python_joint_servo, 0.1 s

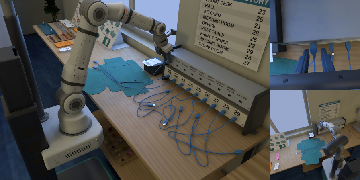R joints -3 18 98 -2 39 4, 659 27 178, 41 0 -91, 0 -100 0, 25. Torso joints 353. Base. Camera -147 -878 745, 45 71 -55, 84 -54 0
arm.servo_j([-0.054, 0.313, 1.718, -0.036, 0.687, 0.075])
arm.gripper.move(0.025)
torso.move(0.353)
base.move(0.000, 0.000, 0.000)

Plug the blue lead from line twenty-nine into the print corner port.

arm.servo_j([0.010, 0.264, 1.749, -0.006, 0.704, 0.009])
